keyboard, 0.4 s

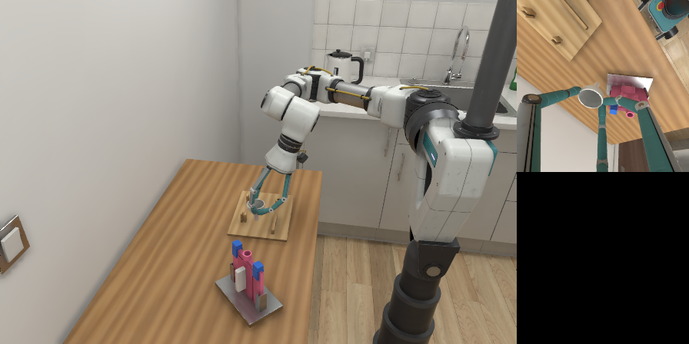R 0 672 895, -37 93 -6, 15 -1 -99, 32, tips 0 -54 199, 5 2 199, -6 2 199. Base. Camera 894, 0 52 85, 100 0 0

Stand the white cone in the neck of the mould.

> a11 r7 s85 q9 j2 x15
